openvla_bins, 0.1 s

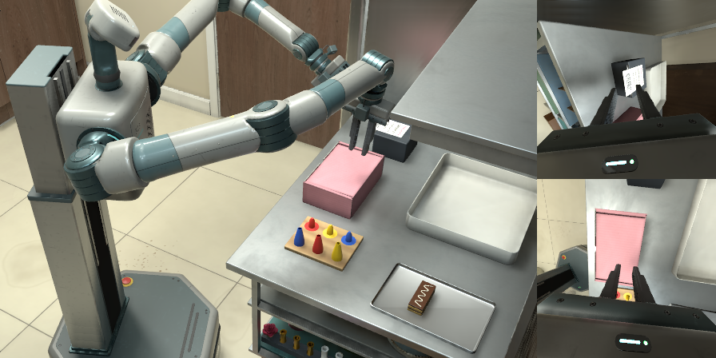R 248 -86 1754, -7 73 68, 84 41 -35, 27. L 293 -231 2040, 69 73 5, 52 -44 -73, 44. Base. Camera 2040, 0 -78 -62

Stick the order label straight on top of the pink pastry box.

128 128 128 128 128 128 54 128 129 128 128 128 128 87 128 128 128
